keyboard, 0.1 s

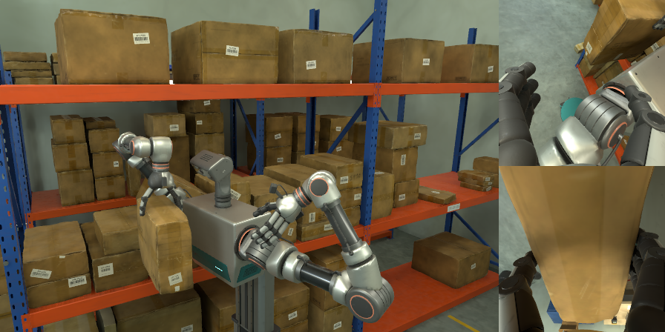R -329 460 1297, -3 100 -8, 89 7 45, 117, tips 0 -67 146, 23 69 148, 0 68 147, -23 67 147. L 28 428 1060, -79 61 12, -5 -25 97, 116, tips 0 68 145, 23 -66 147, 0 -66 147, -23 -66 147. Base. Camera 1997, 0 22 98, 100 0 0

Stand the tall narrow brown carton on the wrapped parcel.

R> d2 s1 x15 index 0 1 -1 ring 0 -1 -1
